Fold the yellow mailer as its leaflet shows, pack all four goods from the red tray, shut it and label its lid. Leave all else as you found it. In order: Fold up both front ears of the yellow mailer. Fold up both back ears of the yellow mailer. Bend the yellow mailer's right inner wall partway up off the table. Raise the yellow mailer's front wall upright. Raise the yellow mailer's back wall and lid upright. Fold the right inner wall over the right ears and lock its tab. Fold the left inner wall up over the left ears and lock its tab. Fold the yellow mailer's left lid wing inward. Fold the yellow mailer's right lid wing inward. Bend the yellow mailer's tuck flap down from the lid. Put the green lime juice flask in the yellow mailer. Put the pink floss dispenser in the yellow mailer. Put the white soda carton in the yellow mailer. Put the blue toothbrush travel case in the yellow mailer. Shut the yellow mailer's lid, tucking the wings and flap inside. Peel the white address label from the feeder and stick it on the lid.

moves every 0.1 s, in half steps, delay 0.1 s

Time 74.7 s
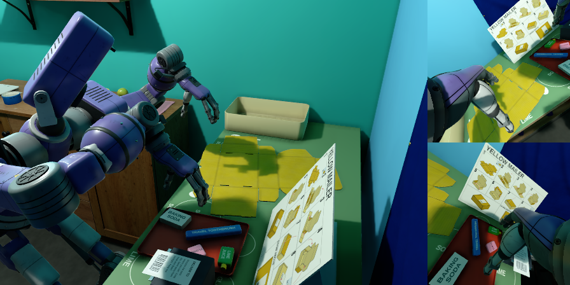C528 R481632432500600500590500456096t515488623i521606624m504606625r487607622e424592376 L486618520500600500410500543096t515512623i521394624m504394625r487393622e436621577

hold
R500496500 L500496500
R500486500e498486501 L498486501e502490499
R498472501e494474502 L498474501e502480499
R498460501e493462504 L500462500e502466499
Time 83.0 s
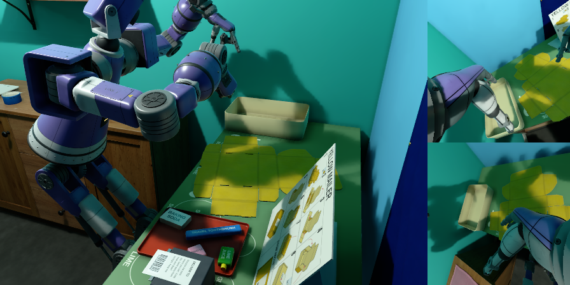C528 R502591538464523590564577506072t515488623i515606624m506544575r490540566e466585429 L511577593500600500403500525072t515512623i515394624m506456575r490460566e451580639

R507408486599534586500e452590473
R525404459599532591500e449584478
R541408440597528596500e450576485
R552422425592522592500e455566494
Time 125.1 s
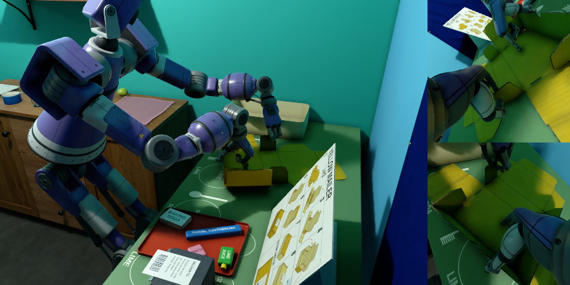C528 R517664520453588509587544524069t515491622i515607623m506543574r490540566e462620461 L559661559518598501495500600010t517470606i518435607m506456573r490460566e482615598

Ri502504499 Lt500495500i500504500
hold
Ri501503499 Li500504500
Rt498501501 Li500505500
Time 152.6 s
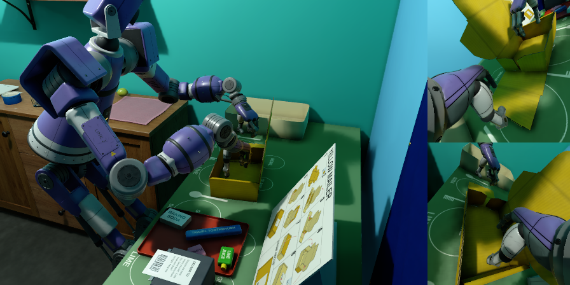C528 R518659495499600500569501572070t515504625i523589625m506590625r490540566e444625434 L536662568507599489437513577033t516486609i515420611m506457574r490460566e449628613

R499554498 L526524517504464502500
R500542500 L524530516504466502500
R500534500 L522534516503470500500
R500520500 L515540511502480499500
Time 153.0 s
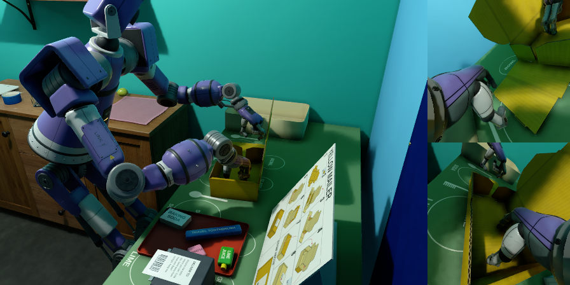C528 R518670495500600500569500572070t515504625i523589625m506588625r490540566e441628436 L542668572508599493419511558033t516486609i515420611m506457574r490460566e449631610

R497520497 L507540505502492499500
L503526500
Rt500502500m500503501
Rm500504501 L502506499501500502500
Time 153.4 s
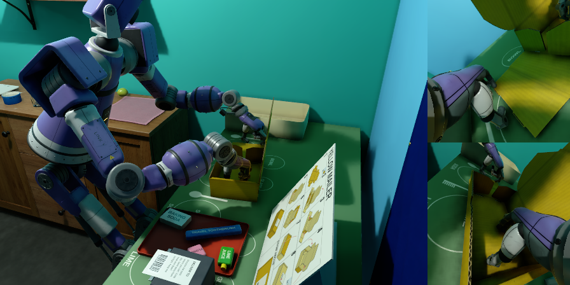C528 R518670496501600500569499572070t515503624i523589625m506587625r490540566e442628436 L543674573509599495416511553033t516486608i515420611m506457574r490460566e448632608

Lt499501502
Rt500503500 L502506499500500500500t499502502
Ri501500500m500505501
L500506494
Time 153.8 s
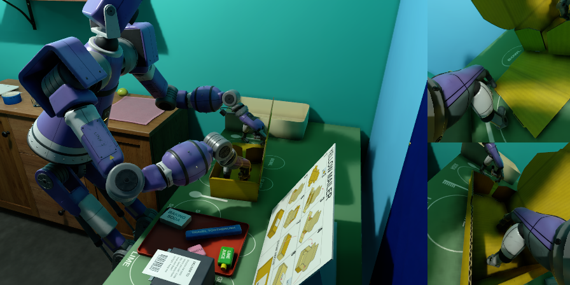C528 R518670496501600500569499572070t515503624i523589625m506588625r490540566e442628436 L543674573509599495415510552033t515486609i515420611m506457574r490460566e448632608

Rm500505502 L499506487
L498506483
Rt500503501m500506502 L498506483496502501500
Rt500504501 L499504490484502503500t502501502
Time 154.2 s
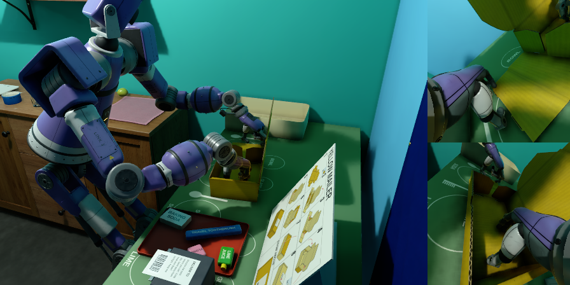C528 R518670496501600500569499572070t515503624i524589625m506588625r490540566e441628436 L543674571509599495415510552033t513487609i515420611m506457574r490460566e448633607

Ri499500500 L502504499471502507500t503501502
Rm500507501 L501504502467500508500
L501504502467500508500t504501501
Rt499504500 L500498497473500505500
